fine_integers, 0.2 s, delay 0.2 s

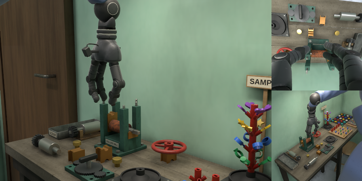R 631 -32 1013, -1 6 -100, -18 98 6, 38, tips 0 -31 177, 15 29 178, -15 29 178. Camera 225 -844 1172, 53 83 -15, 84 -54 -1
63095,-3239,101251,2781,-31200,-912,3808,0,-3135,17696,1517,2926,17814,-1517,2920,17765

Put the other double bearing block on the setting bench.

68533,4372,103416,2748,-31324,-672,3786,0,-3129,17702,1517,2940,17808,-1517,2860,17755
